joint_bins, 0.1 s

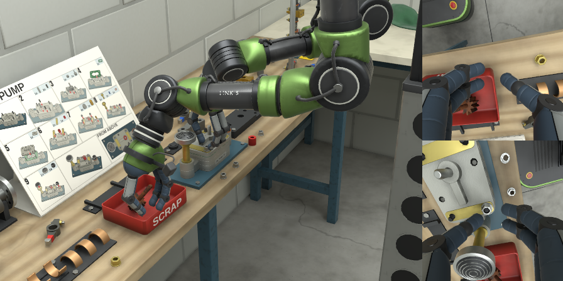R joints -49 2 83 -37 -67 -111, 408 57 899, 0 0 -100, -98 19 0, 23, tips 0 -21 145, 12 20 146, -12 20 147. L joints 13 -14 98 -38 -67 -109, 372 353 892, 0 0 -100, 27 96 0, 20, tips 0 19 145, 12 -18 147, -12 -18 147. Torso joints 821. Base. Camera -284 1150 1578, 47 -75 -47, -86 -51 -3

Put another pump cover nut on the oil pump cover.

128 128 128 128 128 128 41 128 128 128 128 128 128 128 128 128 128 128 128 128 128 128 41 128 128 128 128 128 128 128 128 128 128 128 128 128
